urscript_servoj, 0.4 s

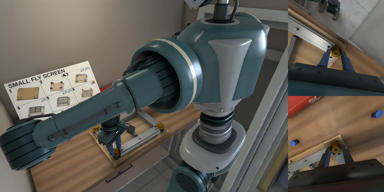R joints 76 15 -106 88 -104 71 -83, 426 -20 882, 0 0 -100, -35 -94 0, 35. L joints 56 70 -97 132 -126 71 83, 265 256 882, 0 0 -100, -23 97 0, 35. Torso joints 498. Base. Camera -208 524 1479, 61 -58 -54, -71 -71 -4
servoj([1.3238, 0.2594, -1.8430, 1.5292, -1.8067, 1.2370, -1.4409]) # right
rq_move(173) # right
servoj([0.9828, 1.2160, -1.6990, 2.3064, -2.2020, 1.2309, 1.4456]) # left
rq_move(174) # left
set_torso([0.498])
set_base([0.000, 0.000, 0.0000])

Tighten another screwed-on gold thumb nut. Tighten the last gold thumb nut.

servoj([1.3558, 0.2435, -1.8952, 1.5226, -1.7767, 1.1960, -2.2065]) # right
rq_move(215) # right
servoj([0.8885, 1.2175, -1.6042, 2.3024, -2.2178, 1.2470, 2.1955]) # left
rq_move(216) # left
